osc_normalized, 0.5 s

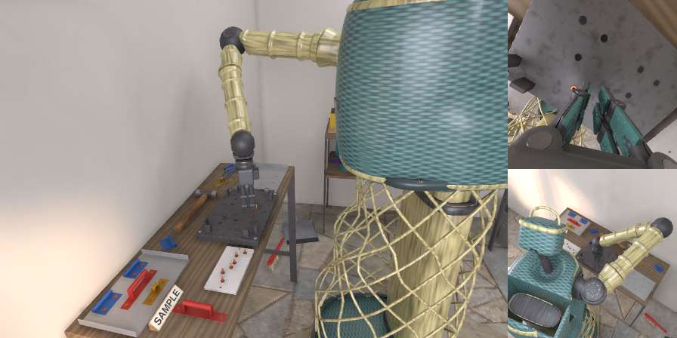R 499 -87 78, 0 0 -100, 12 -99 1, 15. Base. Camera 383 908 664, 8 -91 -41, -100 -5 -8

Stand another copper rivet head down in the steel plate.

[0.150, 0.719, 0.023, 0.000, 0.000, 0.000, 0.73, 0.000, 0.000, 0.000]
